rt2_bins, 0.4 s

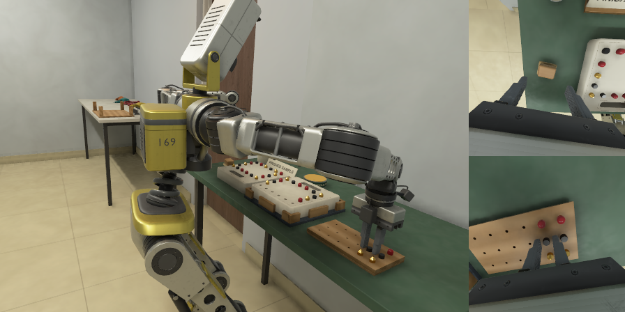R 396 -366 21, 0 0 -100, 19 -98 0, 23. L 303 436 109, 0 0 -100, 0 -100 0, 76. Base. Camera -187 -879 429, 35 90 -27, 93 -35 5

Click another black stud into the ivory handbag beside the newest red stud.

0 128 128 129 128 128 128 255 128 128 128 128 128 128 79 128 128 128
